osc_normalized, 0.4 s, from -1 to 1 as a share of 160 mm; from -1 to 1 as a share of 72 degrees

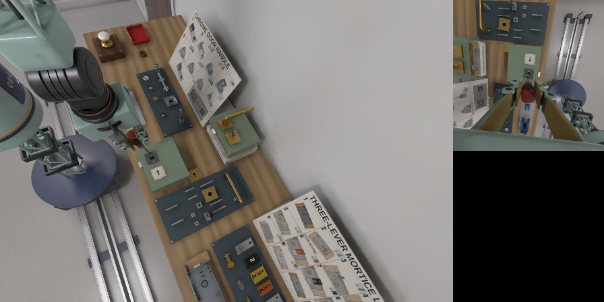R 438 -402 230, 13 5 -99, -99 4 -13, 31. Base. Camera 471 -761 891, 30 29 -91, 87 -46 14

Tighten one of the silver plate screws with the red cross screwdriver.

[0.001, 0.002, 0.050, -0.010, -0.007, 0.065, 1.00, 0.000, 0.000, 0.000]
